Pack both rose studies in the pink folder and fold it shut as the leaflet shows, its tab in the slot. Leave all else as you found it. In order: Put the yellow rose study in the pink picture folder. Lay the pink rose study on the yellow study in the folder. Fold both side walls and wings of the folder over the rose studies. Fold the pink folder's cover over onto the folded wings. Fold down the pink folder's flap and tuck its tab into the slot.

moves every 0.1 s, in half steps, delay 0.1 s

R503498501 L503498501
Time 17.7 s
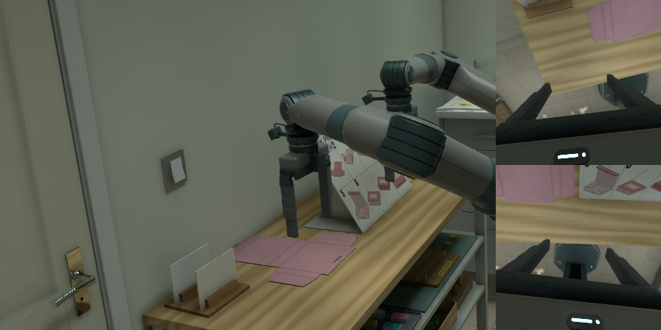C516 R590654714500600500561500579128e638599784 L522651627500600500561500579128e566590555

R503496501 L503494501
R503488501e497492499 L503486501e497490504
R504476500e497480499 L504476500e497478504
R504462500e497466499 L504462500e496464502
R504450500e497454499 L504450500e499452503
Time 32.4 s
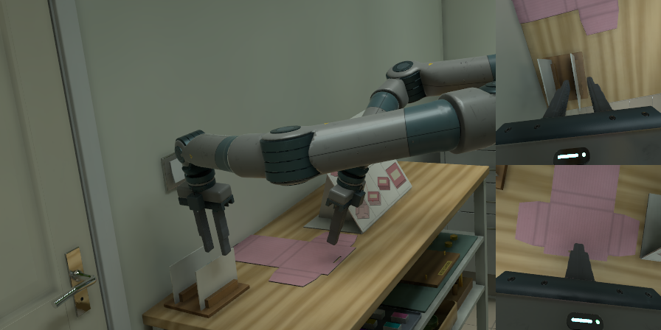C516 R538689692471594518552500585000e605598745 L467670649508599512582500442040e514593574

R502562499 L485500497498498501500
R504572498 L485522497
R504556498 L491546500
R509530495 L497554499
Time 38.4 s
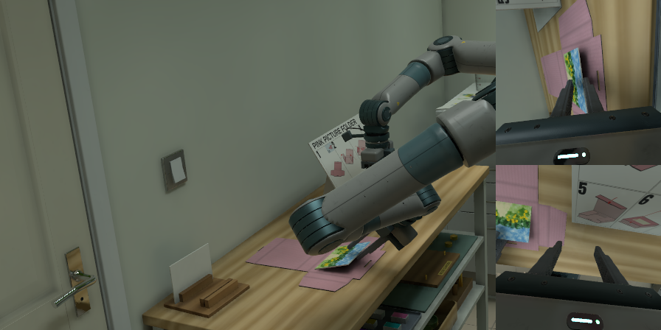C516 R577682730500600500551500586074e642588780 L552695683444566550557574465024e526640595

L495440480492500488500e470448486
L446428482489502483500
L411436480486502480500
L387448477486502478500
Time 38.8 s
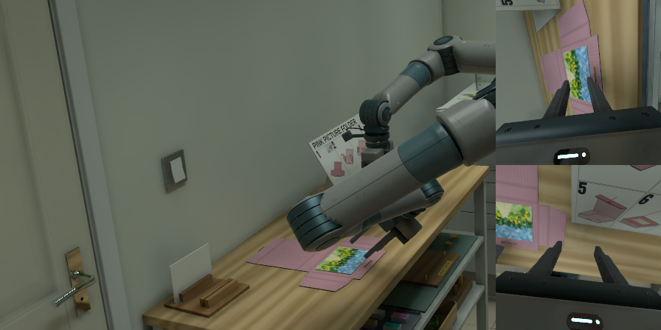C516 R577682730500600500552500586074e642588780 L553689679448571548561570463040e523634593

L380452476486502478500
L377454475487502480500
L376454477487502480500
L376454477487502480500
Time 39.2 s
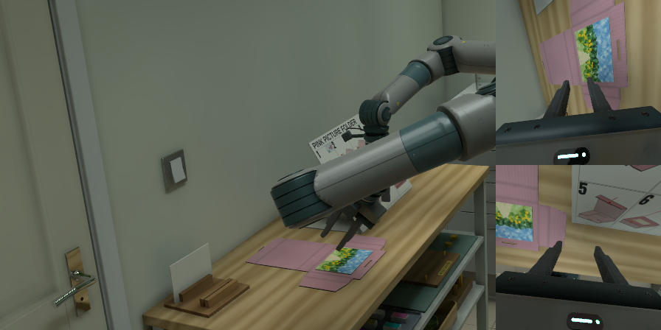C516 R577682730500600500551500586074e642588780 L536682676456579543567560457040e517615576

L376454477487502480500
L376454476487502480500e500428455
L376458476487500480500e499438471
L376462476487500480500
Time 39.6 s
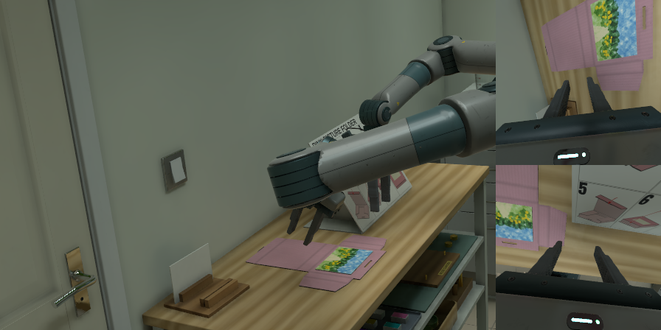C516 R577682730500600500552500586074e642588780 L513674671468588536574547452040e517602565

L376468476487500480500
L376474477487502480500
L376482476488502481500
L374488477488502481500
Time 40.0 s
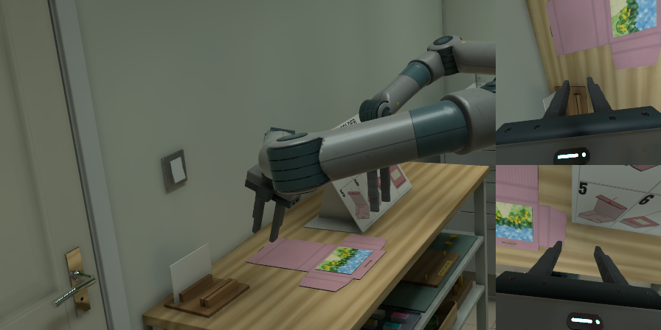C516 R577682730500600500552500586074e642588780 L492669667479593530579534448040e517594563

L373496475486502482500
L371498476486502482500
L374502477486502482500
L385504477487502484500e487504607
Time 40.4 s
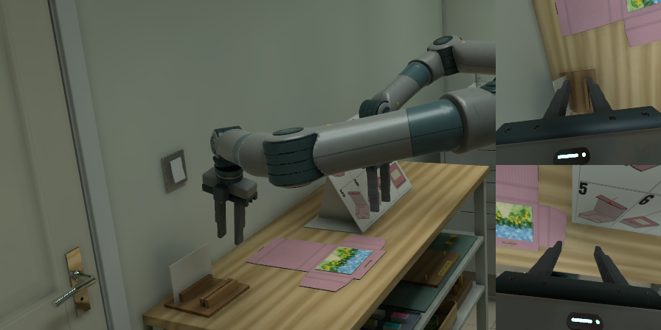C516 R577682730500600500552500586074e642588780 L471668663491597523581521445040e515593571

L398506480488500486500e489504620
L415504483490500489500
L444502488492500493500
hold
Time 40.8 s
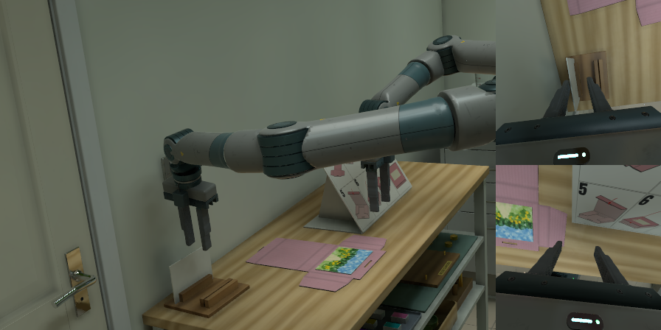C516 R577682730500600500552500586074e642588780 L453670659501598517582509444040e513594588

hold
R504498498
hold
hold
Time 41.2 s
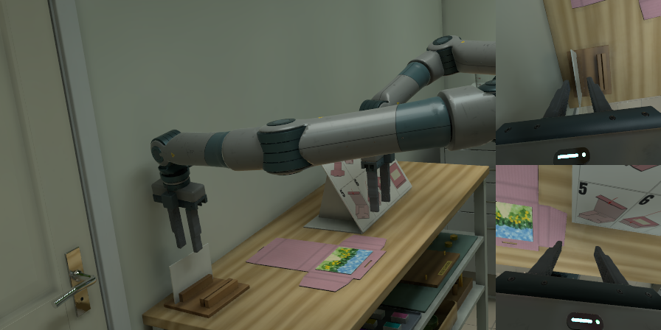C516 R577682730500600500551500586074e642588780 L449670658503599515582506443040e513594593

hold
hold
L505496502
L505496502
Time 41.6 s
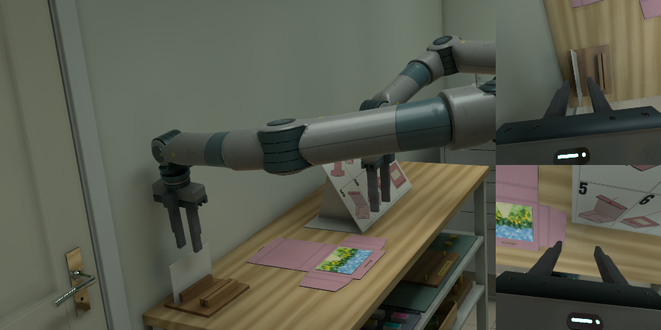C516 R577682730500600500552500586074e642588780 L449670659502599515582507443040e513594593

hold
hold
L503522501
L500546500499500498500
L500556500
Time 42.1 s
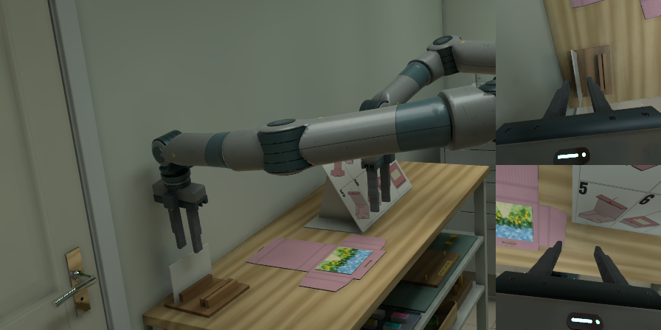C516 R577682730500600500551500586074e642588780 L449671659502599515582507443040e513594593

L500548500
L500528500
hold
hold
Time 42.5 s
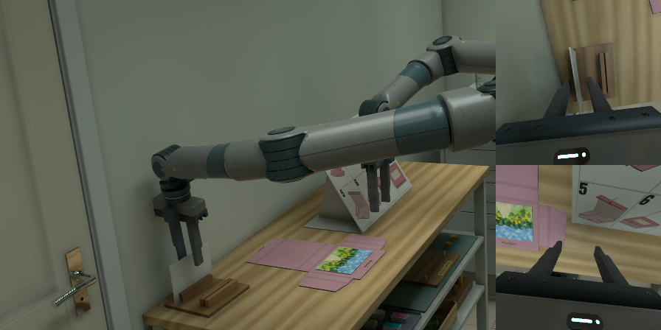C516 R577682730500600500552500586074e642588780 L448679659504599515582505443040e513599597

L504498498501500502460
hold
hold
hold
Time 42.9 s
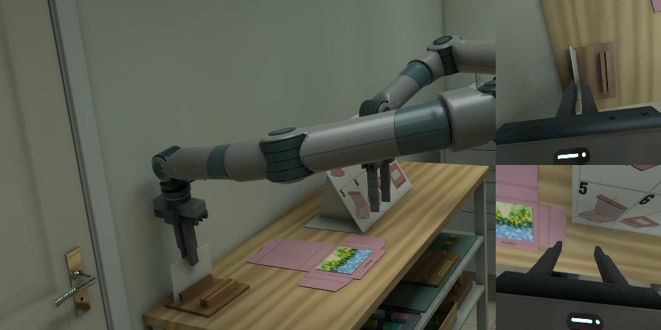C516 R577682730500600500551500586074e642588780 L448679659503599515582506443002e513600596

L504496500
L506484499
L506468499
L508444498
L508430498
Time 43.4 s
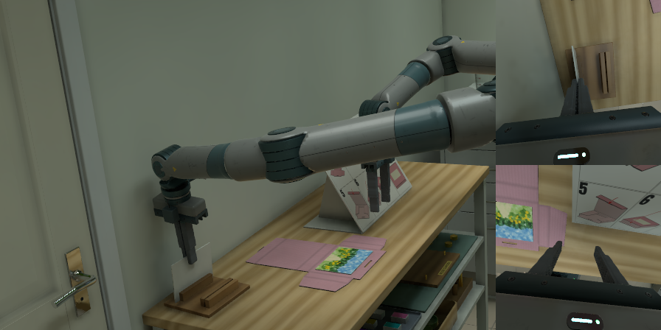C516 R577682730500600500552500586074e642588780 L448678659503599515582506443002e513599596

L507442496
L505466497
hold
hold
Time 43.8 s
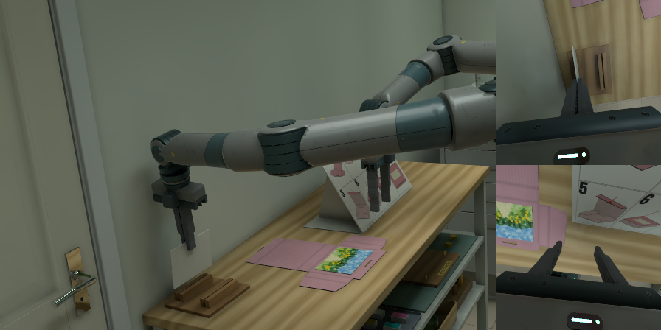C516 R577682730500600500551500586074e642588780 L449669658503599515582506443002e513595593

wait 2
L504496500
hold
L504496500
hold
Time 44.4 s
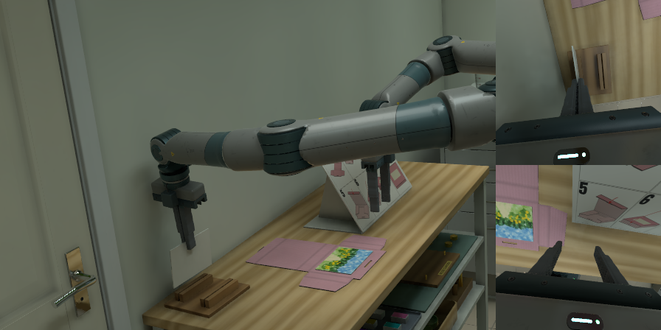C516 R577682730500600500551500586074e642588780 L449669658503599515582506443002e513595593

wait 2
L530492505503498505500e499494471
L555488510505498511500e498490438
L577486515509498513500e501486414
L597490518513498516500
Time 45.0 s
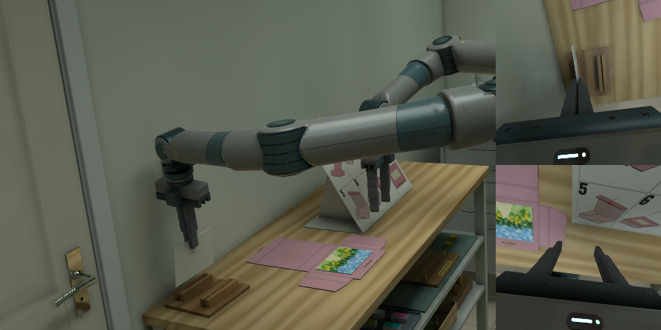C516 R577682730500600500551500586074e641588780 L452669659500599516582509444002e513594588

L615496527514498518500
L631504532515500521500
L640506537518500522500
L644506537518500522500
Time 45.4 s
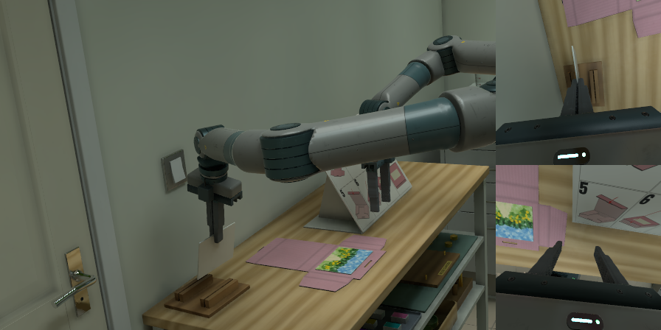C516 R577682730500600500551500586074e642588780 L468668663489597522581522446002e514592573

L645506538518498522500e508512467
L645508538518498522500e504516487
L645510538518500522500
L644510537518500522500
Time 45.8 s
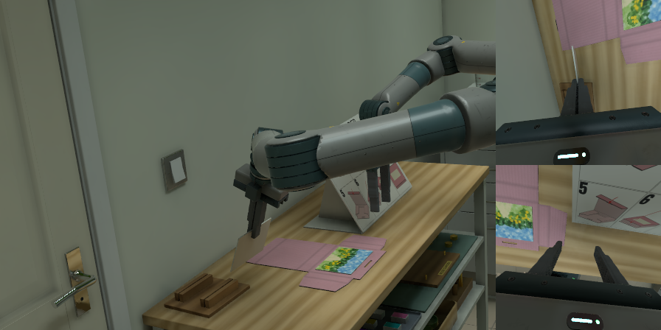C516 R577682730500600500552500586074e642588780 L490670669475592531578538449002e516594565

L642514536517500525500
L642518536517498525500
L640524537517498525500
L638530538517498525500e500584592
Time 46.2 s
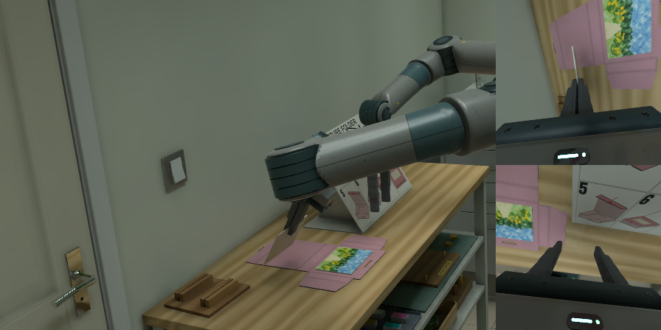C516 R577682730500600500552500586074e641588780 L513672675463584539571553454002e516601569

L635536537517498525500e508598608
L634540535517498525500e520612620
L634542535519498524500e535622626
L608534528517498520500
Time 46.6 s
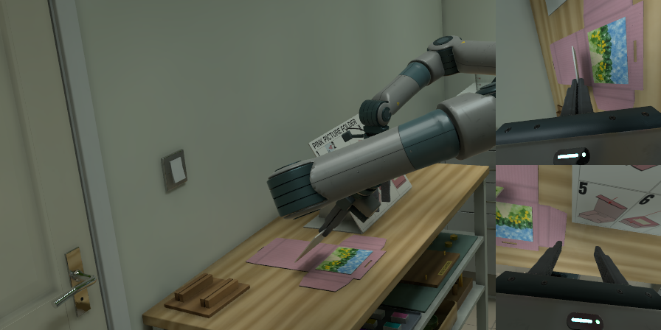C516 R577682730500600500552500586074e641588780 L535678681451574546563566460002e517616585

L569520517
hold
hold
hold
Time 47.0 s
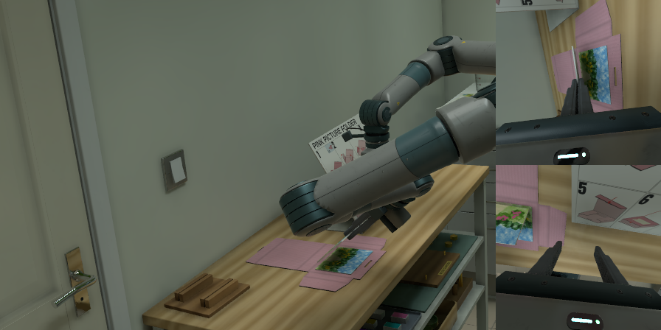C516 R577682730500600500551500586074e641588780 L549683685444566550557574466002e521630598

hold
hold
hold
L500500500
L499500498
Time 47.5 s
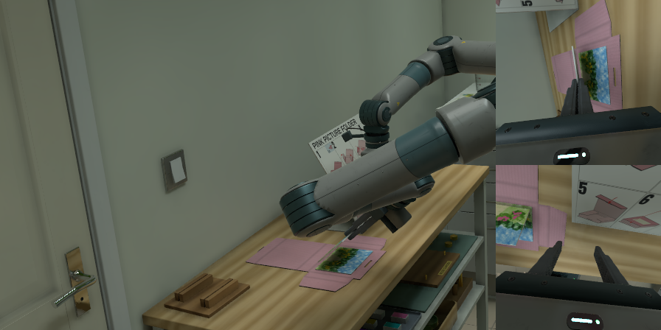C516 R577682730500600500552500586074e641588780 L549683685444566550557574466002e521630598

hold
hold
hold
L502500499
L502512499
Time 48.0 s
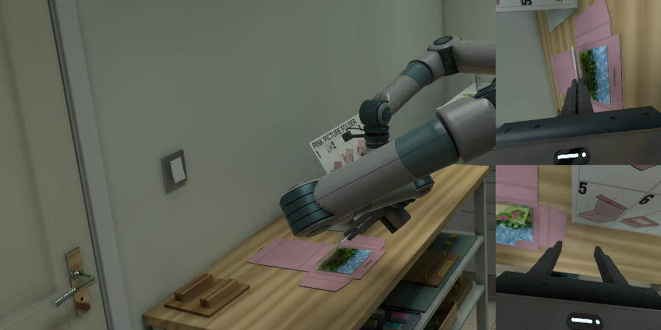C516 R577682730500600500552500586074e641588780 L548683685444566550557574466002e521630598

L504524498498500501511
L504522498
hold
hold
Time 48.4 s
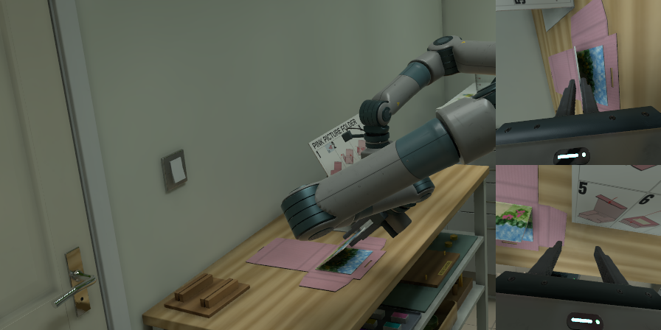C516 R577682730500600500552500586074e641588780 L548686685444566550557574465013e522632598

L502502499500500500511
L509510495
L515524490
L524540486
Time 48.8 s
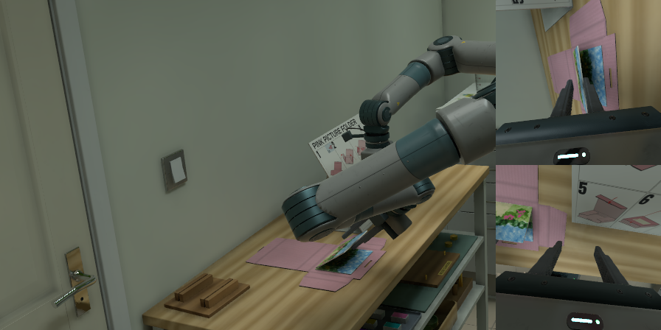C516 R577682730500600500552500586074e641588780 L549687685444566550557574465024e522632597

L530548480
L543538474
L548520471502498499500e519534506
L540492477503486492500
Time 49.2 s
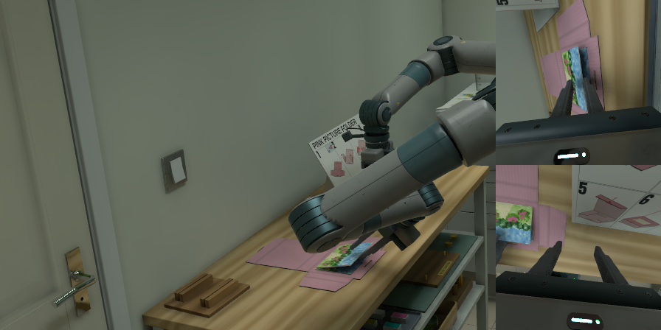C516 R577682730500600500551500586074e641588780 L554694682444566550557574465024e525638597

L524472486503474483540
L505462493502464477540
L495464491503460474540
L484474486503458474515
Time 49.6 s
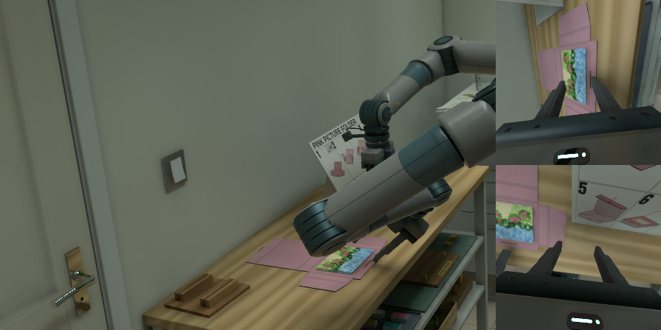C516 R577682730500600500552500586074e641588780 L557691679444571543568569475065e527642600

L477484480503458474500
L468492476503458474500
L464498473503458474500e494494470
L460502471503458474500
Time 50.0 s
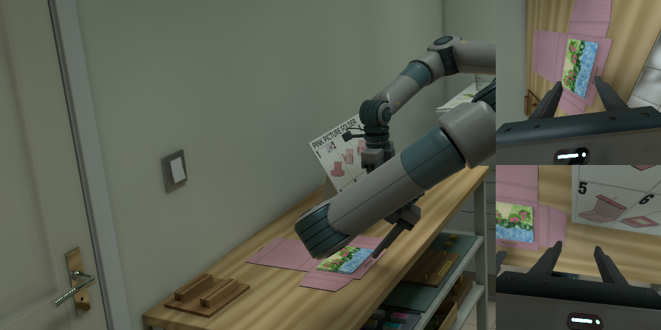C516 R577682730500600500551500586074e641588780 L553688676447579531582558494074e528643599

L460502471503458474500
L460502471503458474500
L461502472504458473500
L461504473504458473500
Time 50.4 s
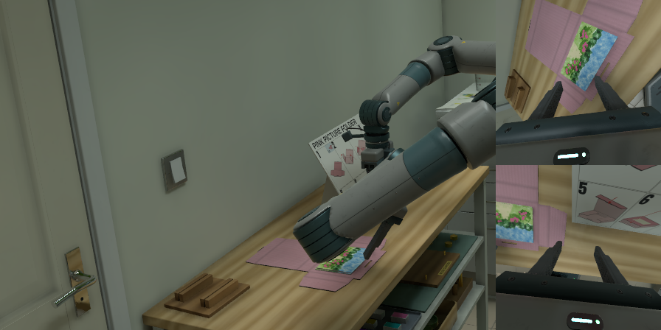C516 R577682730500600500551500586074e641588780 L547689672453586520588545515074e527642593

L460504471503458474500
L460504471502458472500
L460502471503458474500
L460502471503458474500
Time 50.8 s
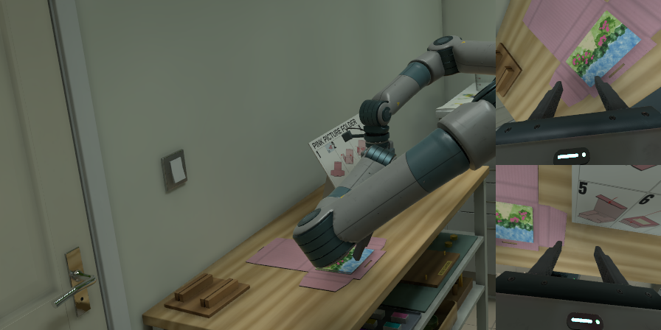C516 R577682730500600500552500586074e642588780 L540690667463592512588530537074e527641586

R499504494 L463502472503458474500
R485530470498498501500 L461502473504458473500e496484462
R467560443496496502500 L461502473504458473500
R453584421493494504500 L460504471504458473500
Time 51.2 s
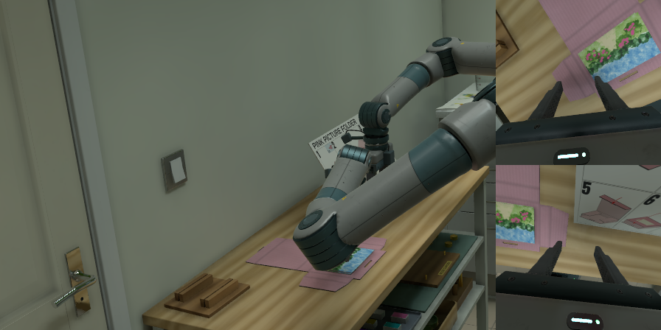C516 R576684728499600499551501586074e640589779 L534691663476597506580517558074e527640579

R449588416493494504500 L461506472503458474500
R463564436 L468512476503458474500
R482534464497496504500 L478518482503460474500
L487528488503460474500
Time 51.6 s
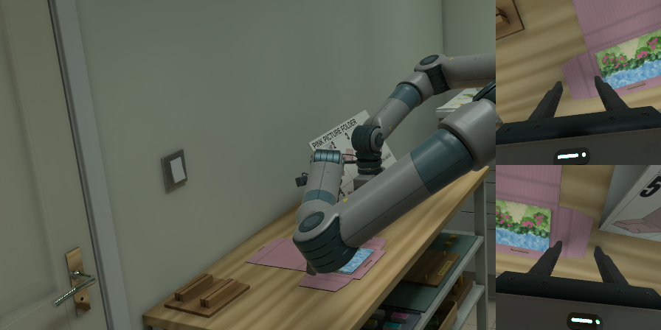C516 R569696716499600496549504587074e630600772 L528692659488599504568506574074e527638573

L496534496503460474500
L502528499502472481500
L501516502502484490500
hold
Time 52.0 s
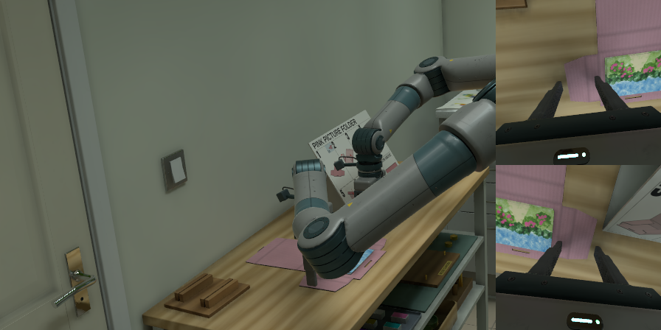C516 R568698715498600495548505588074e630601771 L526697657502600504549495587074e528640570

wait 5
R503498501
hold
hold
R502510499e492506493 L505510502
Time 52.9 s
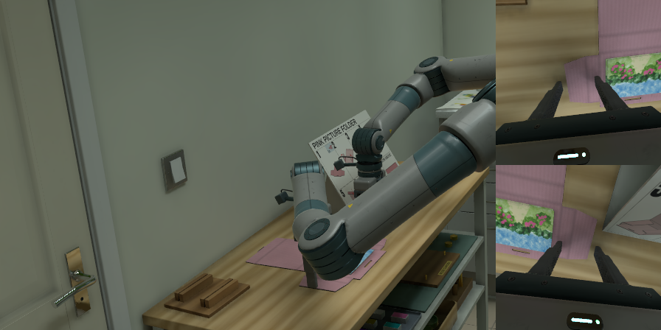C516 R568698715498600495548505588074e630601771 L526698657503600505548495588074e529640570

R498520496e491512491 L507520505
R496522493e487512488 L508522507
R495516491 L509514509
R496508488 L509506509
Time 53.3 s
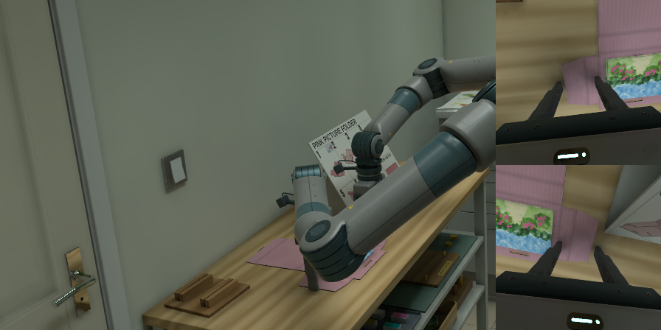C516 R567701714498600496548505588074e629602770 L526701658503600505548495588074e529642571

R496502488501500502500 L510502511499500498500
R498498492507502514500 L508498507491500487500
R500496496516502528500 L505494506484502472500
R503492496522504538500 L505492506478504462500e482486565
